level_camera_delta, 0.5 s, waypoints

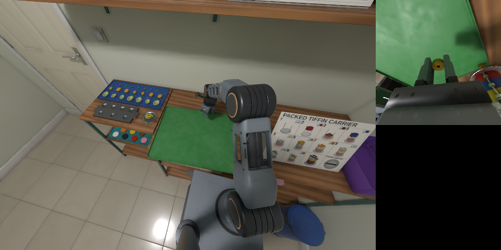R 124 622 516, 0 100 1, 61 -1 79, 24. Base. Head 14 55. Camera 744, 0 82 57, 100 0 0

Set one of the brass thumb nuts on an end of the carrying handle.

R685432509499436499476
